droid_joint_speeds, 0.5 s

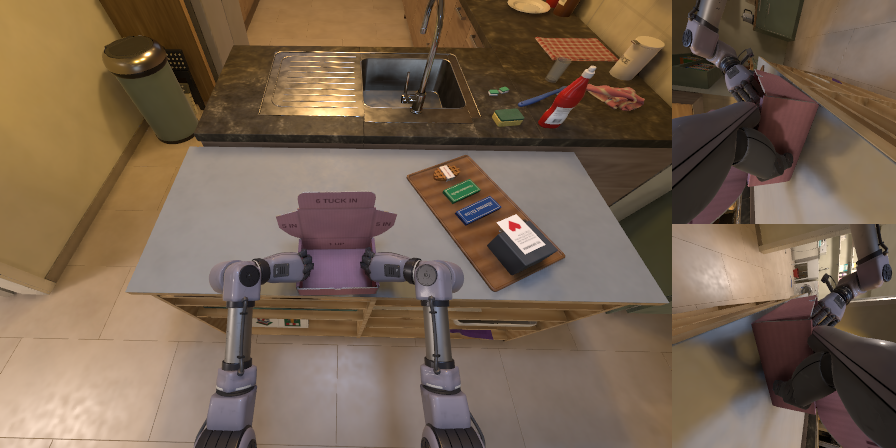R joints 11 -3 97 45 -77 -115, 553 -111 868, 68 18 -71, -21 98 4, 4, tips 17 40 123, 22 60 125, 5 58 125, -12 58 122, -31 61 109. L joints 11 -5 99 41 -79 -108, 544 110 867, 62 -13 -77, 14 99 -6, 5, tips 16 -45 122, 22 -66 125, 5 -64 125, -12 -64 121, -31 -63 110. Torso joints 499. Base. Head 0 58. Camera 229 0 1598, 53 0 -85, 0 -100 0

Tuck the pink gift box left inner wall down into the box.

[-0.03, 0.01, -0.01, 0.02, 0.04, -0.04, 1.00, -0.001, -0.005, 0.004, -0.002, -0.002, 0.000, 0.000, 0.000, 0.000, 0.000, -0.004, -0.001, 0.000, 0.000, 0.000, -0.11, 0.00, 0.03, 0.06, 0.20, -0.24, 1.00, -0.002, 0.001, 0.001, 0.002, -0.001, 0.001, 0.000, 0.000, 0.000, 0.000, 0.000, 0.000, 0.000, 0.001, -0.002, -0.001, 0.000, 0.000, 0.000, 0.00, 0.00]
